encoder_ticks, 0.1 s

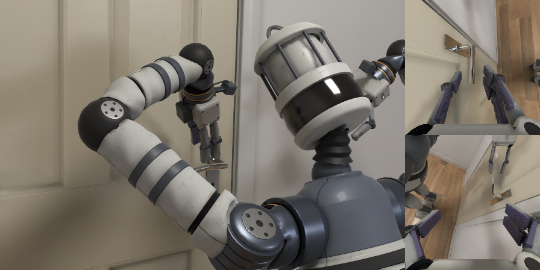R joints 144 78 118 104 142 97 -51, 290 -246 1131, 24 71 -66, 89 10 44, 120. L joints 152 33 96 102 111 76 -19, 414 20 1083, 42 -42 -80, -89 0 -46, 46. Torso joints 376. Camera -716 901 1335, 78 -61 -16, -61 -79 3
3692,2931,3388,3235,3663,3149,1463,120,3782,2429,3138,3214,3313,2916,1826,46,376

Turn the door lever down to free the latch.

3692,2931,3388,3235,3663,3149,1463,120,3750,2412,3112,3224,3273,2874,1838,40,376
